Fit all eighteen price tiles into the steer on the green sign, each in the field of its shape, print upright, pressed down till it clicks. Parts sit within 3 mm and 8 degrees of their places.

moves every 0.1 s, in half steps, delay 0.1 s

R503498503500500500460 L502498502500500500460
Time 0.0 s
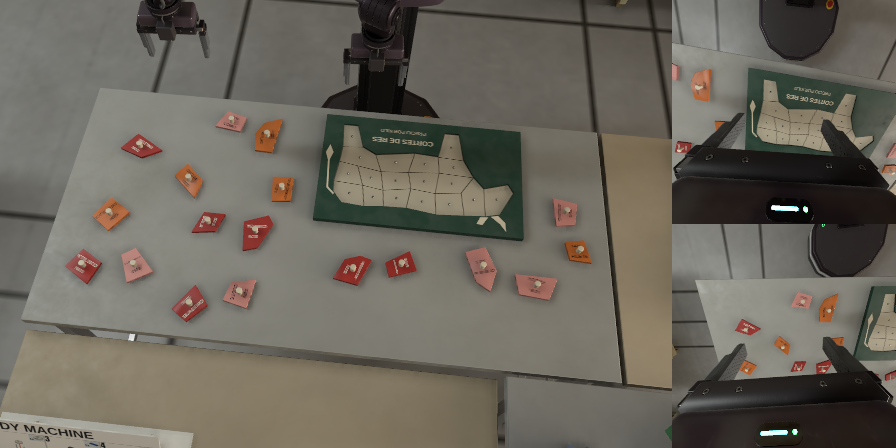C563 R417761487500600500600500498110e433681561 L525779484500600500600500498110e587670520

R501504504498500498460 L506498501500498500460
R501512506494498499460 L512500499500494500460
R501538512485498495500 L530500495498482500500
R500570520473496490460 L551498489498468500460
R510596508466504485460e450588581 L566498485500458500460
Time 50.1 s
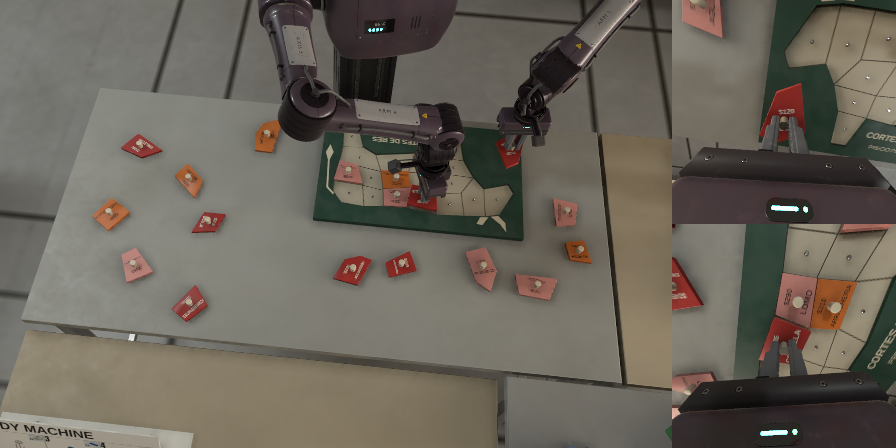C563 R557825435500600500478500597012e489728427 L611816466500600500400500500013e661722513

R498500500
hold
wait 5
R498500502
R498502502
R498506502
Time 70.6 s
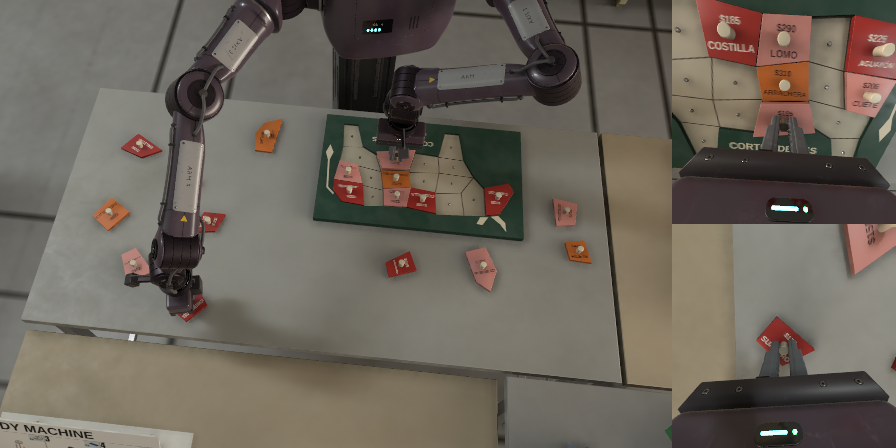C563 R422832368500600500487500599012e437731436 L541827463500600500401500511012e605725447

L500514502
L500516502
L502518502
L502524502
L502524502
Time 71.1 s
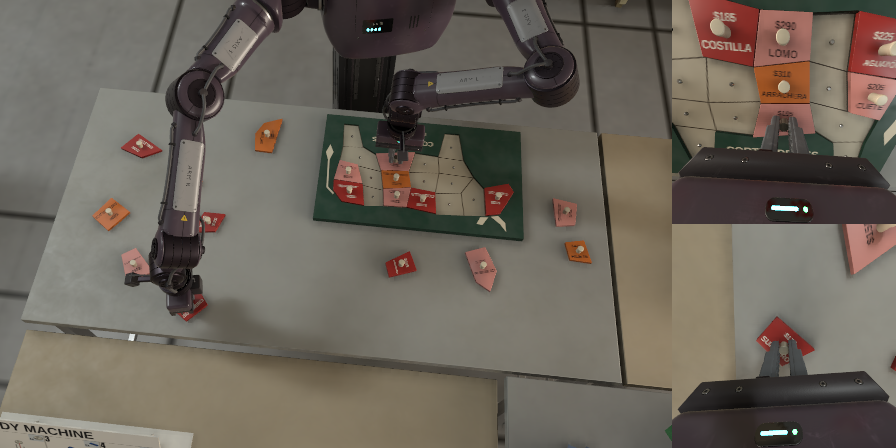C563 R422831368500600500487500599012e437731436 L541829463500600500401500511013e605727447

L502518502
L502508502
L502498502
L502496502
hold
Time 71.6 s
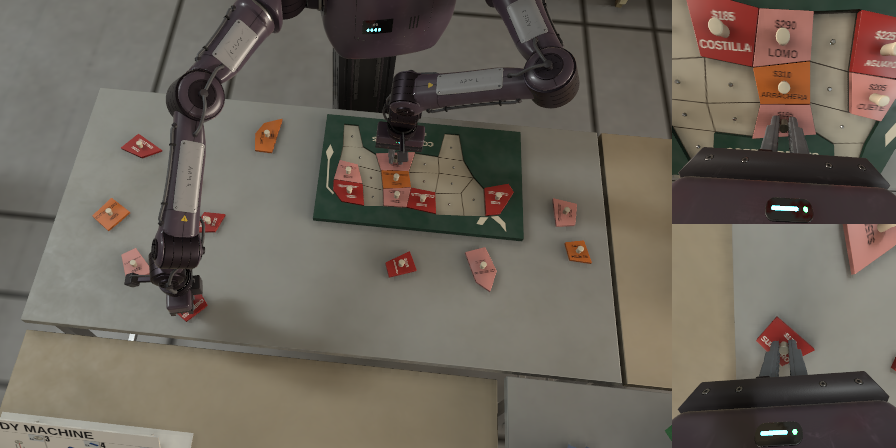C563 R422832368500600500487500599012e437732436 L541830463500600500401500511013e605727447

hold
R501486504 L502496502500500500518
R503472505 L500498502
R510460510500496500500
R523456520500490500500
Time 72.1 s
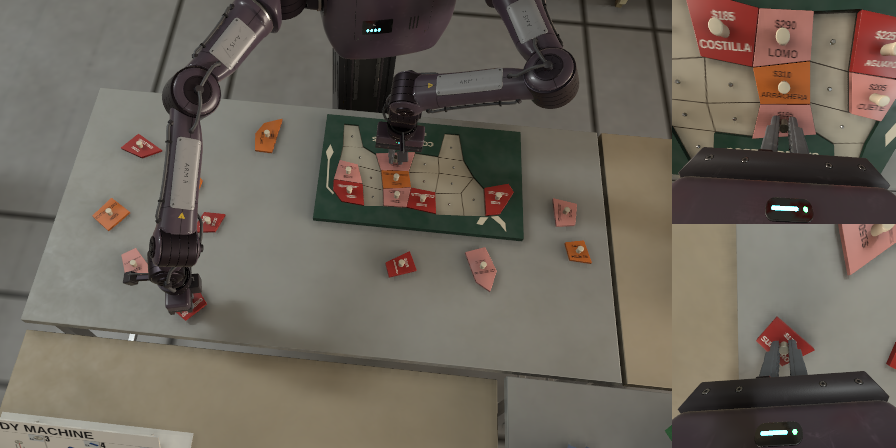C563 R422828368500600500486500599012e436730437 L541830463500600500401500511019e605727447

R552456540500478500500
R579458558500464500500 L503494503
R598466570500456500500 L503478503
R609478576500452500500 L502464502
R612490578502448500500 L507460494
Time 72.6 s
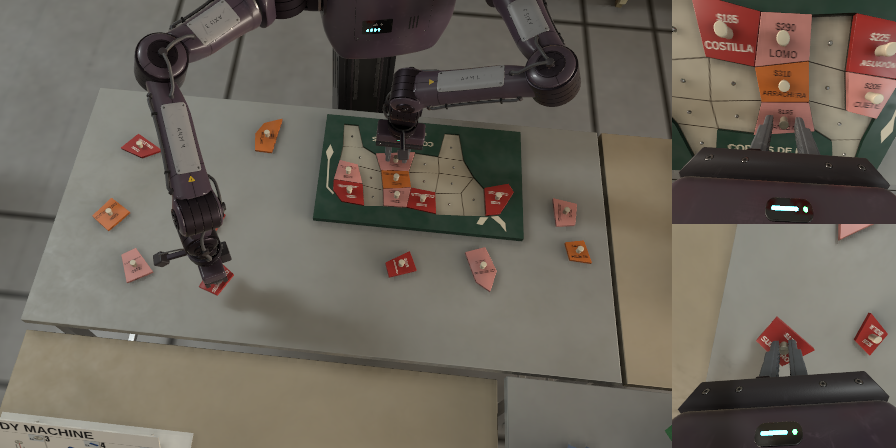C563 R441818381499600499458500591012e423720447 L541826463500600500401500511030e606726447

R611494576502448498500 L515464482
R609496576502450498500 L531470456500502500500
R610498578502450500500 L550478431e552466521
R612500578500450500500 L563484414500504500500
R613500575500450500500 L569490407500504500500
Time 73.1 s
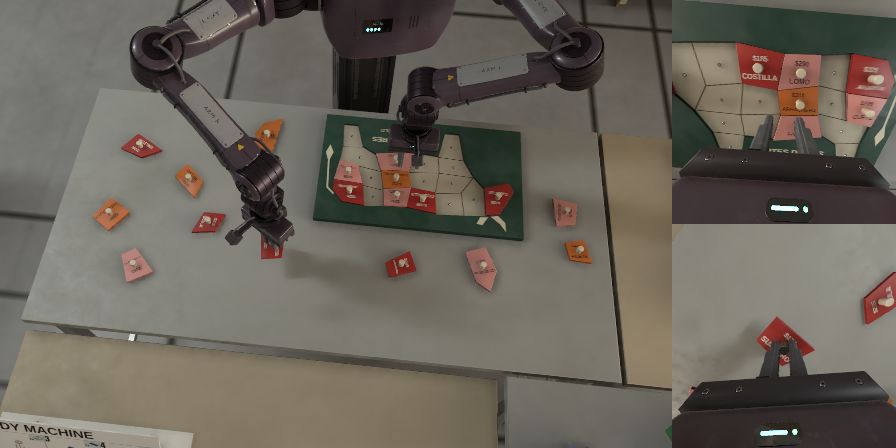C563 R471817402500600500420500560012e421719449 L550818451500600500401500513030e614718450

R609498576502450500500 L571494404500504500500
R610498578502448500500e556488455 L571498404500504500500
R609498576500448500500e571484449 L569502405498504500500
R609498576500450500500e585490448 L569504405498504500500
R609498576500450498500e592498451 L571510404500504498500e498498498
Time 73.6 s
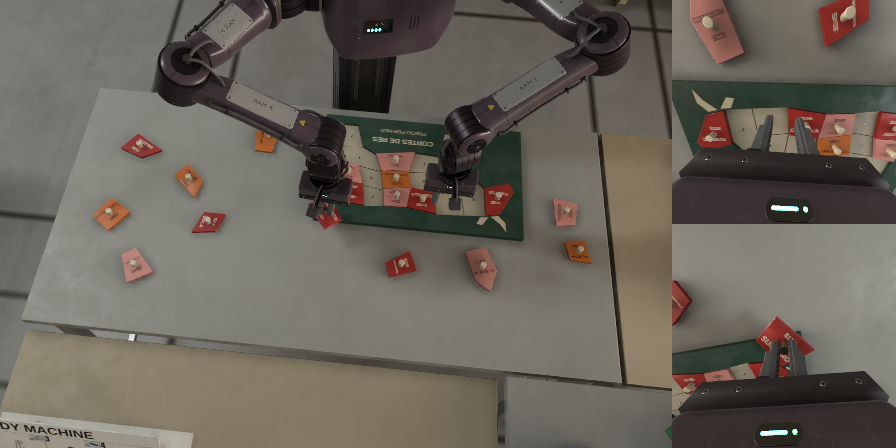C563 R501817422499600500401499515012e434717438 L569818424500600500401500517030e626714456

R607500577500450500500e601502455 L569514405500504500500e488502490
R607500577502450500500e614506460 L565516408498504500500e476512485
R609502576502450500500e621508471 L561518415498504498500e473518481
R609504576500450498500e625510482 L550516429e469518480
R607506577500450498500e632512495 L538512449498502500500
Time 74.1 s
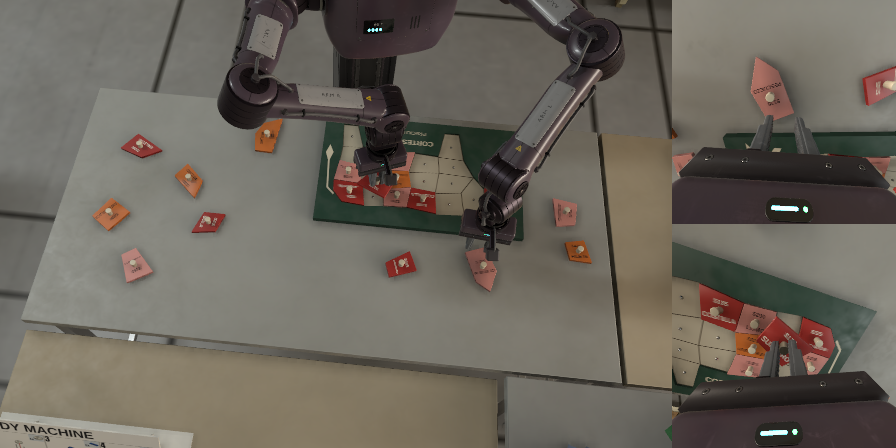C563 R531818443499600500406500467012e464717427 L587822398500600500402500520030e622716454

R604506573500452500500 L520508471
R596508571500454500500 L510504488
R577508559500464498500
R557506543500474498500
R532504524502484498500
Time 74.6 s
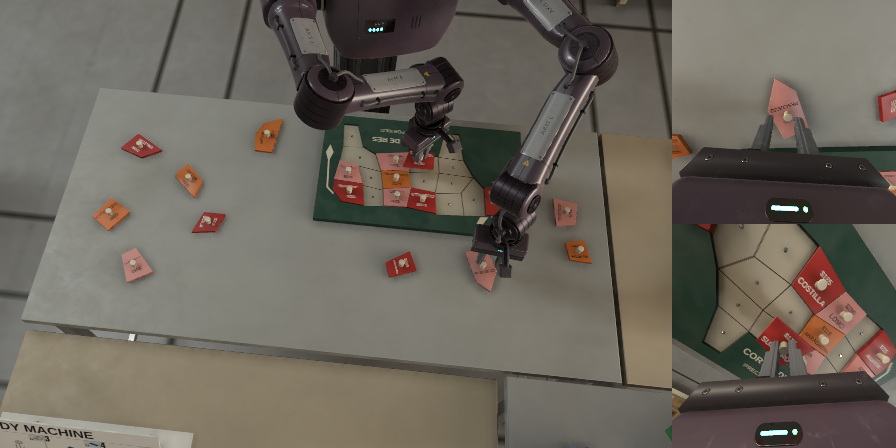C563 R557820460499600500426499432012e497720429 L591824392499600500402500521030e619718452

R513502511502492498500
R503500503500496500500
hold
hold
hold
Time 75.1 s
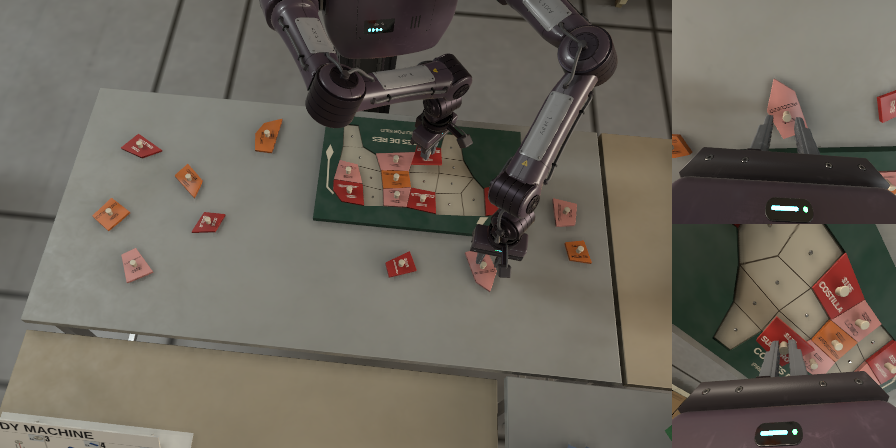C563 R560821463500600500431500428012e502721431 L591824392500600500402500521030e619718452

hold
hold
R494500499 L497498503
R492500500 L495498503
hold
hold
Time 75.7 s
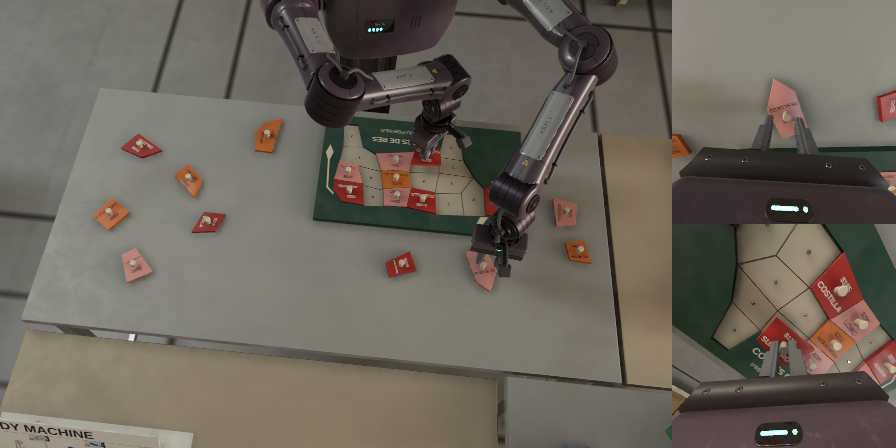C563 R560821462500600500431500428012e502721430 L591824392500600500402500521030e619718452

hold
R498508500 L495498503
R498518500 L493500504
R498522500 L493508504
R498520500 L493516504
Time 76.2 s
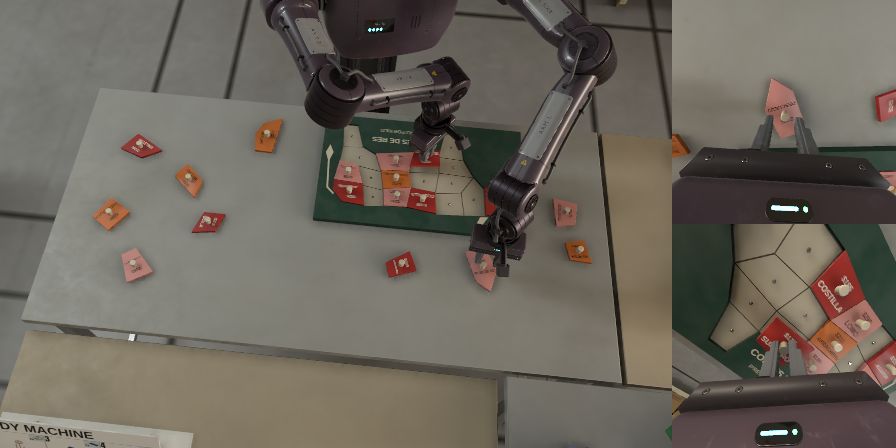C563 R559823462499600500431500428012e502722430 L590824392500600500402500521030e619718452

R496512501 L495522503
R498504500 L497524503
L498518502
L498512502500500498470
L498508502
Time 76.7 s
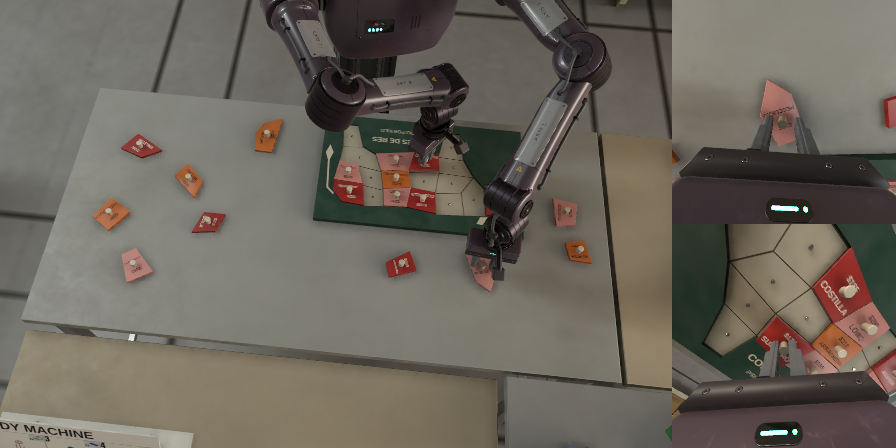C563 R560826462500600500431500428012e502724431 L589830393500600500402500521030e617722451

L498502502500500500500
hold
hold
L498498502
hold
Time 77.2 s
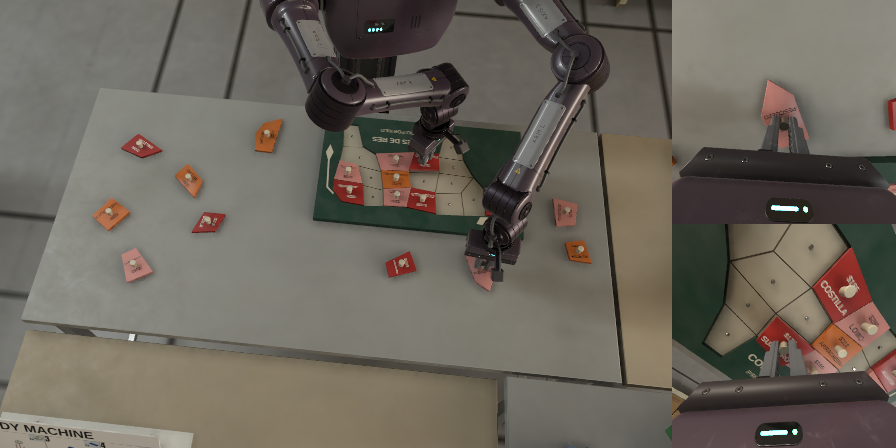C563 R560826462500600500431500428012e502724431 L589831393500600500402500521013e617722451

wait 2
R498500502
R501500504
hold
R500500502
R498506500
R498510500
R498512502
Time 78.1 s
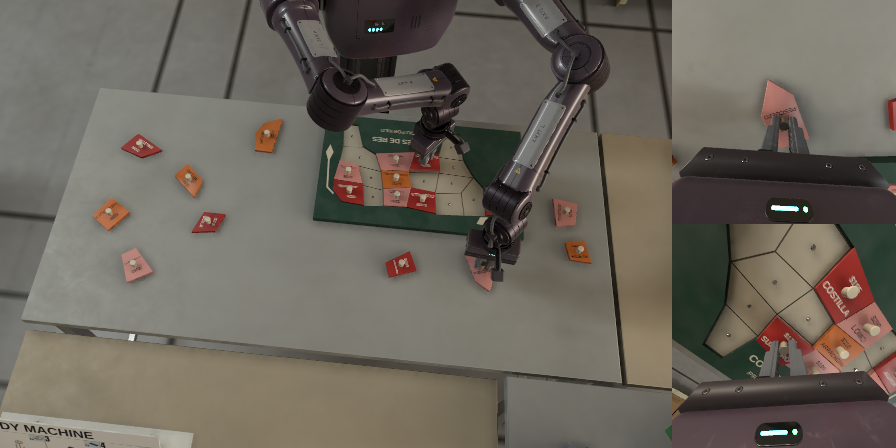C563 R560827462500600500431500428012e503725431 L589831393500600500402500521013e617722451

R498516502
R498518500
R498522500
R498524500
hold
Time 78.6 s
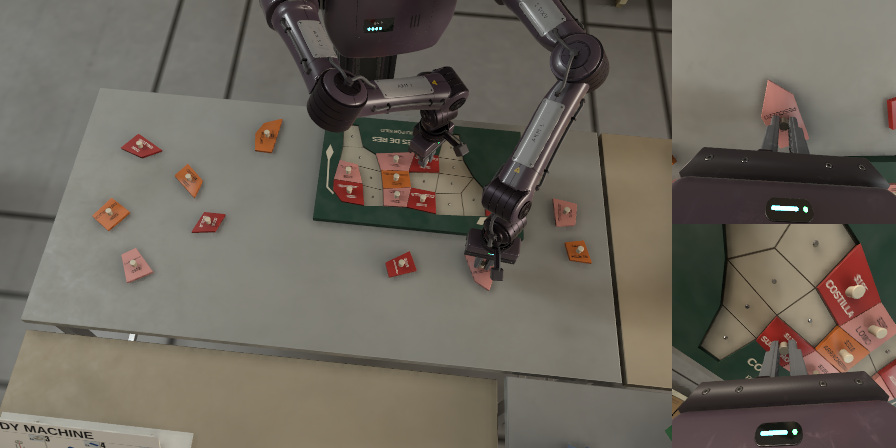C563 R560829462500600500431500428013e503726431 L589831393500600500402500521013e617722451

R498508500
R498498500
R498496500
hold
hold
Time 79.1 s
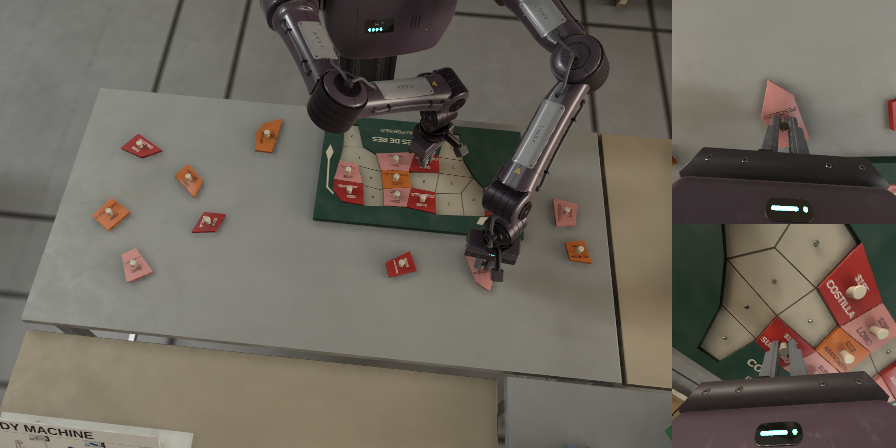C563 R560830462500600500431500428012e503726431 L589831393500600500402500521013e617723451

R498498500500500500518
L498496502
R498500500 L498486502
L498474502
R498498500 L497464505500494500500
R498494502 L496458511500486500500
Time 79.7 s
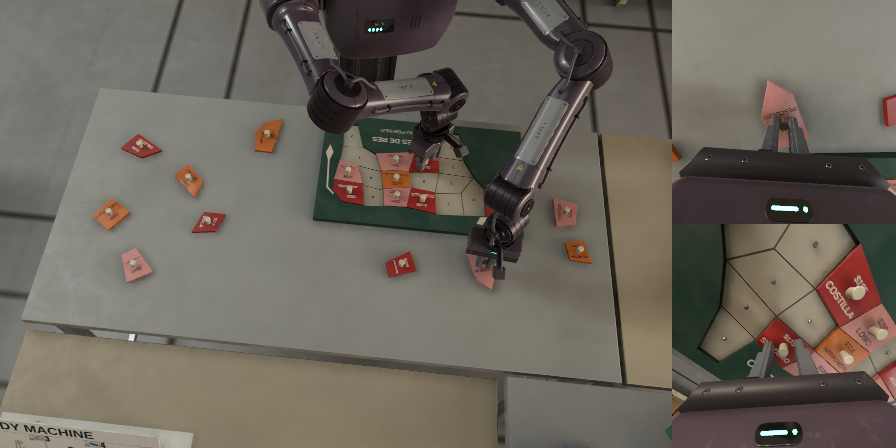C563 R560830462500600500431500428030e503726431 L589828393500600500402500520013e618721452

R497478503 L498454521500466500500
R495464503 L497460533502444500500
R489460498 L497470540500432500500
R475462489500502500500 L497480544500426500500
R441470476500506500500e441472484 L497490544502422500500e531510518
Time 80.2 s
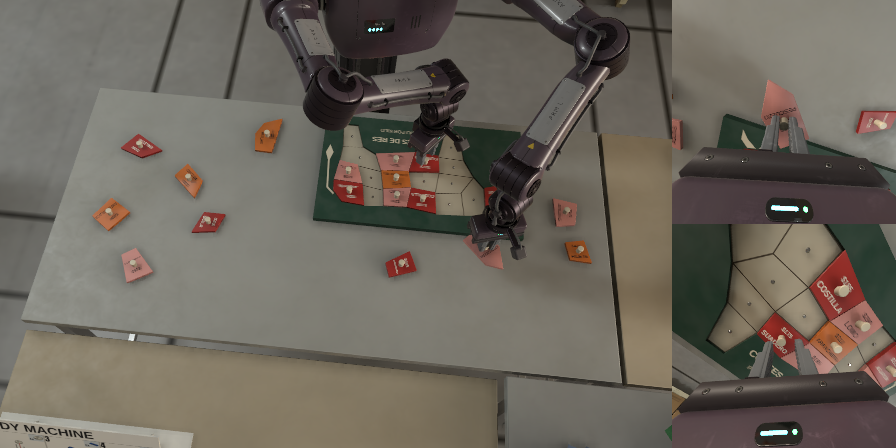C563 R559822461500600500431500428030e501723430 L589818400500600499403500475013e626717456

R409478461500508500500 L497496544502422500500e522510516
R385484454500508500500 L495498544500422500500
R375488452500510500500 L495496544500422500500
R373494454500510500500e362478506 L497498544500422500500
R374498458500510500500e363480520 L500500545502422500500e514498515
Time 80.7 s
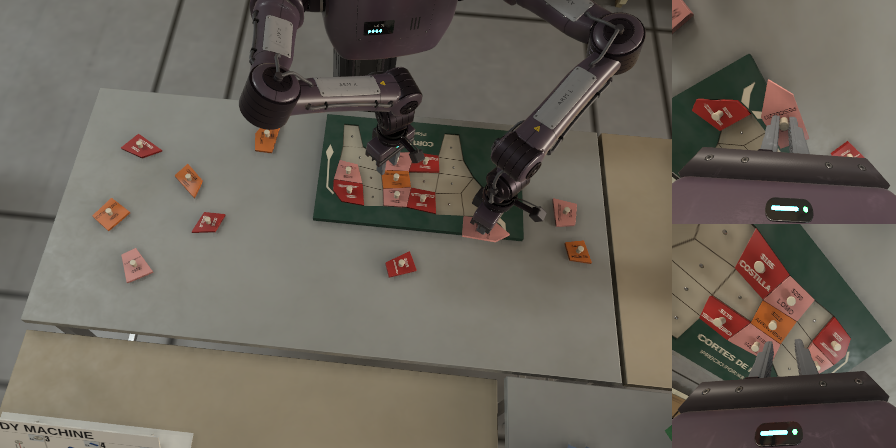C563 R531817450500600500425500434030e473716426 L589817412500600500446500416013e635720462

R374500458500510500500 L497498544500422500500e518494515
R372500461500510502500 L497500544500422500500e518504516
R371500463500510502500 L498500546500422500500
R373498465500510500500e368522587 L500502545500422500500
R372498467498512500500e375526602 L499504543502422500500
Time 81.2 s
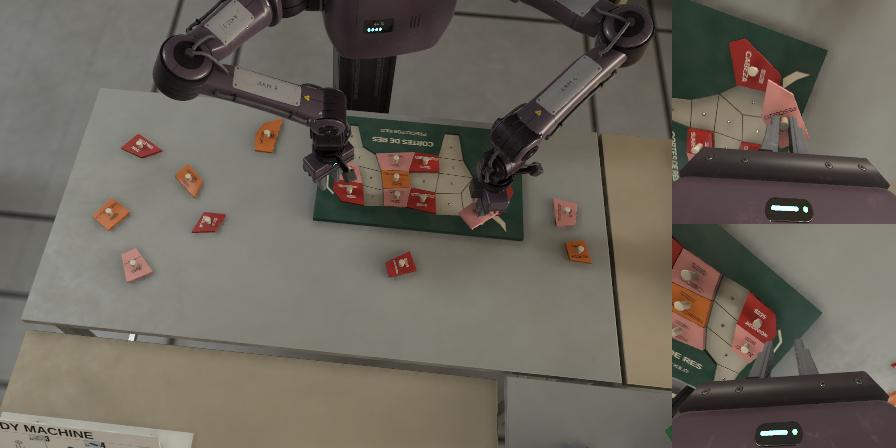C563 R496817438500600500419500441030e435712438 L589817424500600499518499402013e640721468

R369500472498512502500e397522607 L499506543502422500500
R371500471500510502500e416526609 L499508543500424500500e513504513
R372500475500510500500e433536611 L500510539498430500500e513498511
R370500478500510502500e449534603 L499508533500442502500e508500510
R369498480500510502500e467528589 L499506525500456502500
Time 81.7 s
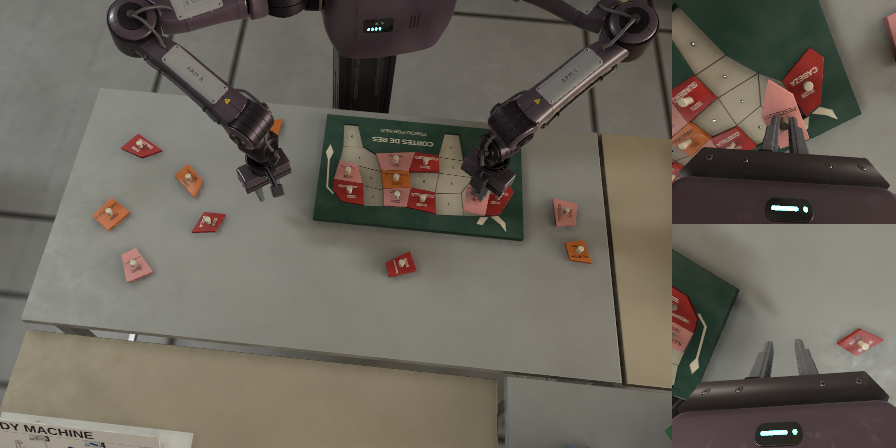C563 R457817430501600500413501451030e404723475 L588820435500600500580500440013e645724473

R370498480498510502500 L501504514500474500500
R369498482498510502500 L502502508500488500500
R368500488500510502500
R369498490500510500500
R369500490498510500500 L500500502500500500500
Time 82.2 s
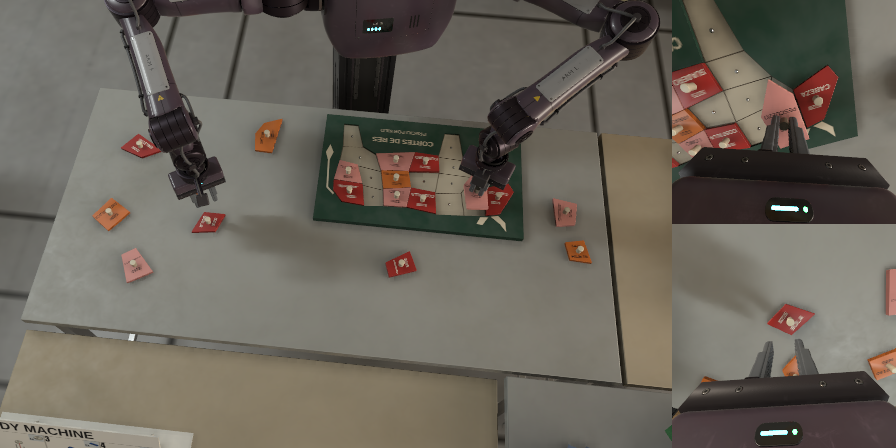C563 R424818426501600500409501458030e401727491 L588821437500600500587500451013e646724474

R369504492498510502500
R368508497500510502500
R369514499500510502500
R373516500498510502500
R381516500498510502500
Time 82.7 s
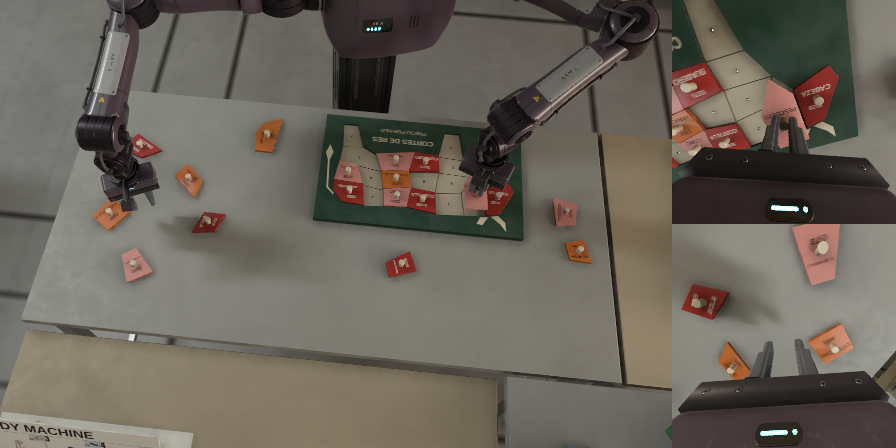C563 R384821425501600500405501468030e401727492 L588821437500600500587500451013e646725474

R402514501 L503498503
R429512502498504502500
R458508503
R482502502500502502500
R496500501
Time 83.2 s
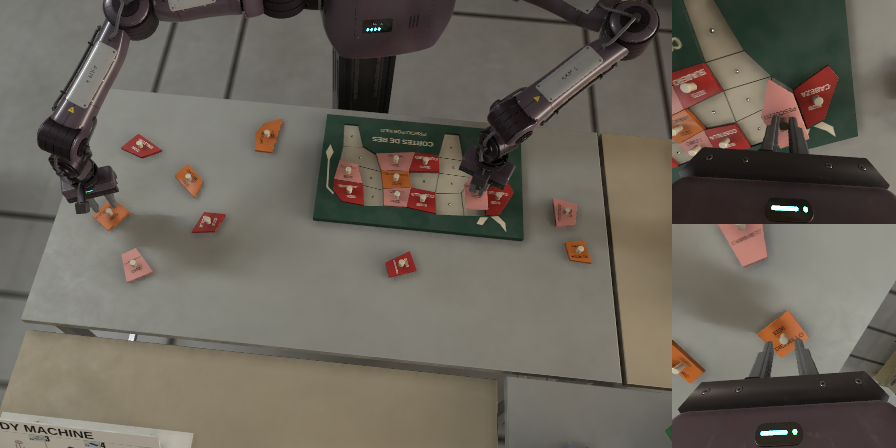C563 R366824425500600500404500472030e402726485 L588821437500600500587500451013e646725474

hold
hold
hold
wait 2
R505496503 L504500501
R507496503
